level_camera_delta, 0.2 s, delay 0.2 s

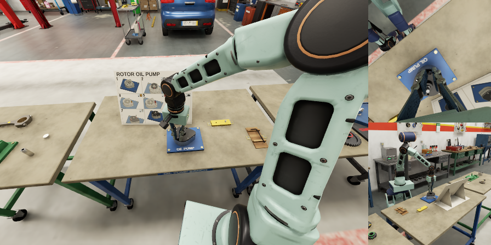R -30 519 378, 1 100 0, -97 0 26, 17. Base. Head 12 48. Camera 601, 0 74 67, 100 0 0

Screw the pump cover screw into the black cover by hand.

R500500500499389499500 B500500500 E499500
